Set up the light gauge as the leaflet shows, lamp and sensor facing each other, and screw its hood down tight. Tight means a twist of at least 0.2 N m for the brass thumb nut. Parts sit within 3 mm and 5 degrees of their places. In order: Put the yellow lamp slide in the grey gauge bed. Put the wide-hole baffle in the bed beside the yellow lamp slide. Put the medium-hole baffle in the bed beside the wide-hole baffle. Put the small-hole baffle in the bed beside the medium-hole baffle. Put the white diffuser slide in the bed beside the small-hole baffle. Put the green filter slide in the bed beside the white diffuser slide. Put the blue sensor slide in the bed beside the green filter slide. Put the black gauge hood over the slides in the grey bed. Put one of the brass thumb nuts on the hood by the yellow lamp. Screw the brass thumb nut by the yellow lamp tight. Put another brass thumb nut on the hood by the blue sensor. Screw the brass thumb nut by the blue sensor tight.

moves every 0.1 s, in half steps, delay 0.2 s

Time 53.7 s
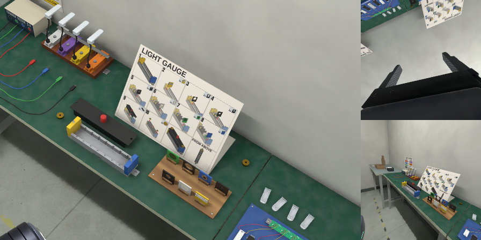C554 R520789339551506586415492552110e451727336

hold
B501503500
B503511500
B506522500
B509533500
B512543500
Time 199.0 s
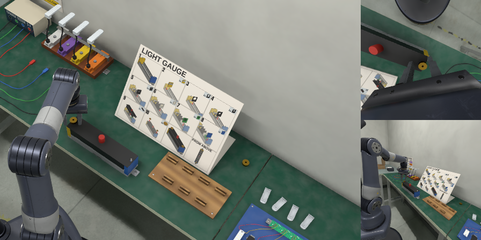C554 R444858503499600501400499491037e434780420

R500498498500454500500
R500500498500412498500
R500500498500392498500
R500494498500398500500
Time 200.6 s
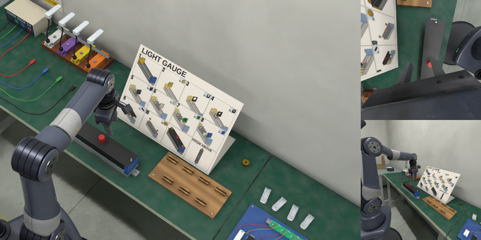C554 R482848493515599497479500402047e437780418

R610502472500466486500
R609500474501466486500
R609500475501466486500
R609500475503466486500
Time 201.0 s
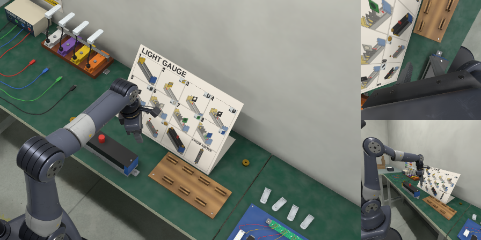C554 R509849486525597503509500400047e442780419

R609500475503464486500
R609498474503464486500
R609500475505466487500
R609500475507466487500
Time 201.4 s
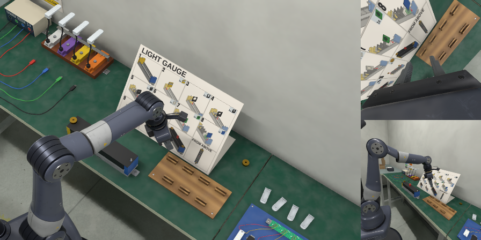C554 R533848481532594512535500406047e450782421

R607498475507466489500
R607498477507466489500
R607500477507464489500
R605500477509464489500
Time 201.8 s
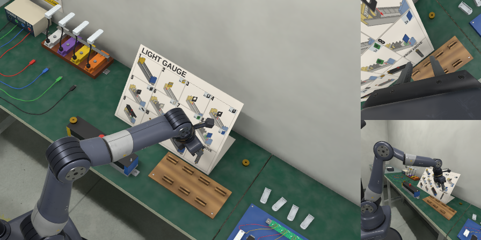C554 R556848476535590526558501418047e463786422

R605502477509466489500
R603508479511466491500
R600522487511466491500
R591536496511466491500
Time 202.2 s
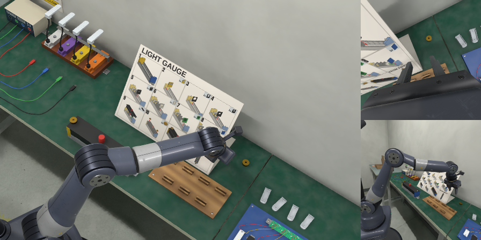C554 R579849471533585540577501437047e482795421

R565558513511468493500
R540574524511470493500
R517570530511474495500
R505558527508478497500
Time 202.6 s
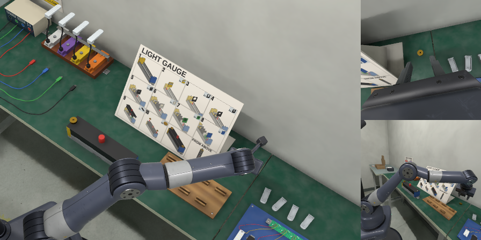C554 R595857471526581553589501455047e497808421

R502538520506484497500
R501524512504490498500
R500512504
hold
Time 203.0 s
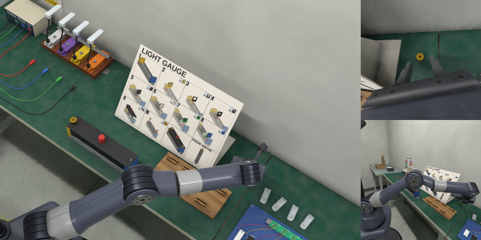C554 R598870477518577562596500471047e505817422

R498498500
hold
hold
hold
hold
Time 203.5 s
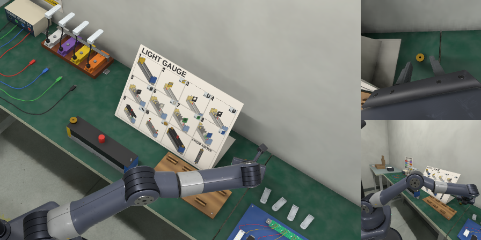C554 R598872477517576562596500473047e506819423

hold
R496498500
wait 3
R499510510
R502522518
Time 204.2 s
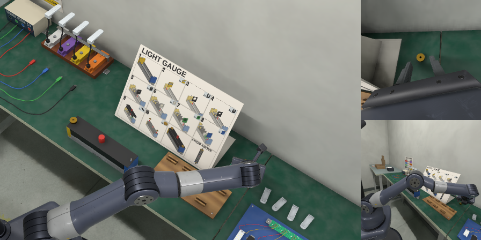C554 R598871478517576562596500473047e505818423

R504526523
R504520521
R502516516
R501514512
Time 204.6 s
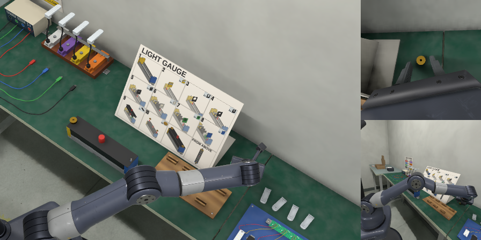C554 R599876481517576562596501473047e507821424

hold
hold
R498498500500500500460
R498498500500500500460
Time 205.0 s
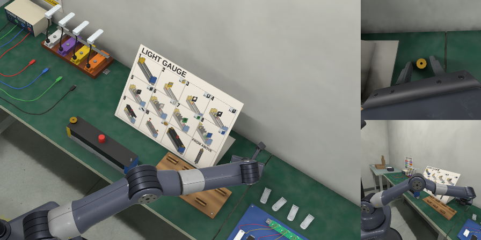C554 R599879484517576562596501473047e507823426

R498498500500500500460
R498498498500500500465
hold
hold
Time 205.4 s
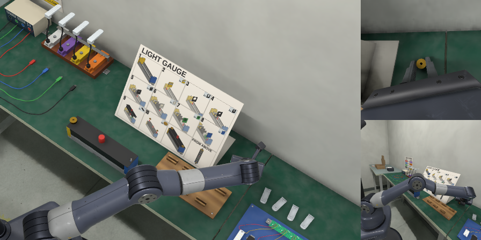C554 R599878484517576562596501473025e507823426

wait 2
R497476490
R494452481
R489432473500502500500
R481424468
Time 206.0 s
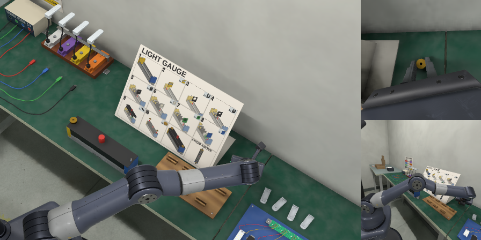C554 R599875482517576562596501473024e506820425

R459426467500502500500
R435436473500504500500
R416454481500504500500
R403472488500504500500
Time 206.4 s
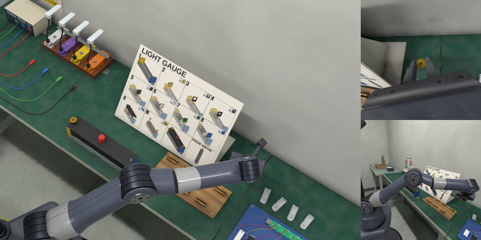C554 R594862477518576562596501471024e501812422

R398488493500504502500
R396494497
R396496497500504500500
R396498497500504500500
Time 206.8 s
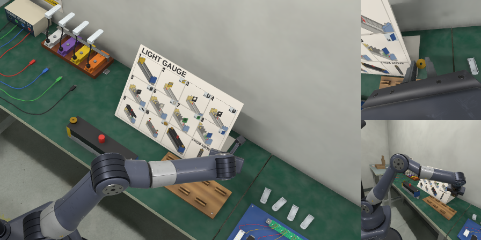C554 R575855474521576562595501468024e482794418

R396498497498504502500
R398500497498504502500
R398498497500504502500
R398498497
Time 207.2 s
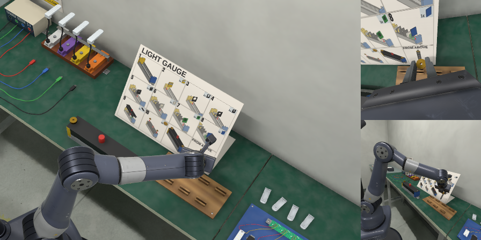C554 R550855473523576560593501464024e457783414

R400500497500504500500
R400500497500504500500
R398498499500504500500
R400498497500504502500
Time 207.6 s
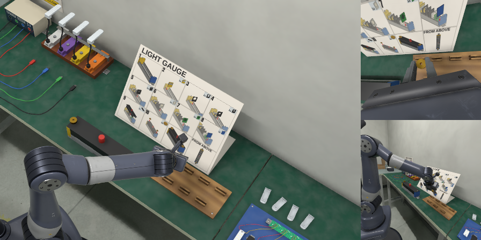C554 R528855473525576560592501461024e437779409

R408500498500504502500
R420500497
R436502497500502500500
R450504499
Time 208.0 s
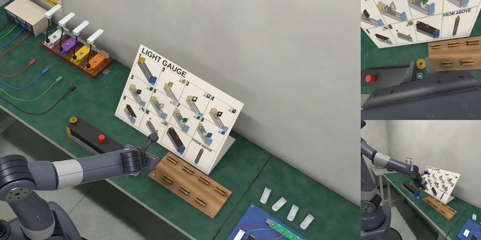C554 R507855473526576559591501458024e420780400

R468508501
R486510500
R494508499
hold
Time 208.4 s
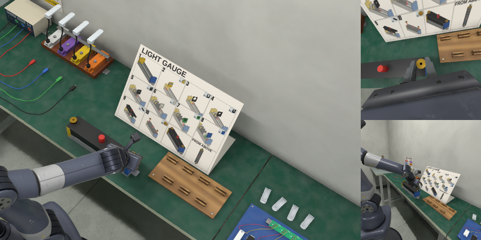C554 R498856473527576559590501457024e415781396

hold
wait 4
R504500498
hold
R502500500
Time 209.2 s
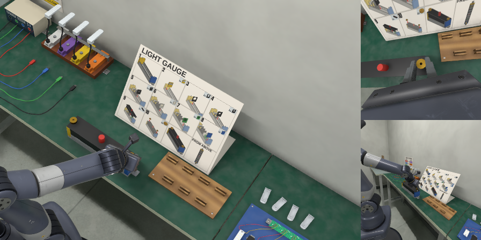C554 R497857473527576559591501457024e415781396

hold
hold
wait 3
R500506498
R500510498
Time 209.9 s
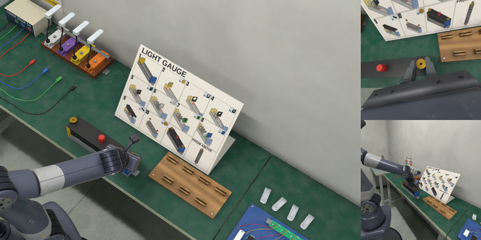C554 R497857473527576559591501457024e415781396

R500512498
R500510498
R500510500
R500508500
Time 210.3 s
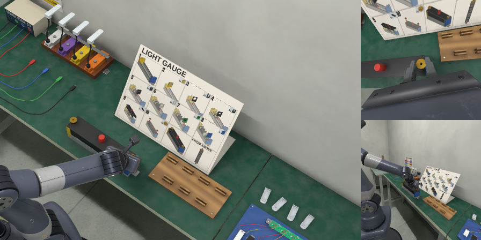C554 R497859472527576559591501457024e416781397

hold
hold
R500502498498500500515
hold
hold
